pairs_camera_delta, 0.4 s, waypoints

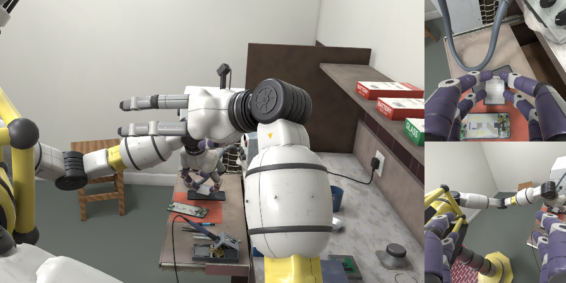R -102 -36 1033, -68 9 73, 73 14 67, 202, tips 29 -117 235, 29 116 235, -29 116 235, -29 -116 235. L -24 169 1824, 16 61 77, 93 17 -32, 14, tips 29 21 231, 29 -18 230, -29 -35 235, -29 34 235. Camera 920, 4 -93 -37

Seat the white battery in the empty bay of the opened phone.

R: position x=+0 y=+0 z=+0 rotation rx=-0.1 ry=-0.1 rz=-0.1 | L: position x=-20 y=+6 z=-31 rotation rx=-1.5 ry=+23.9 rz=+10.0 grip=-1 thumb thumb_x=+0 thumb_y=+0 thumb_z=+0 index index_x=+0 index_y=+0 index_z=+0 middle middle_x=+0 middle_y=+17 middle_z=-5 ring ring_x=+0 ring_y=-18 ring_z=-5
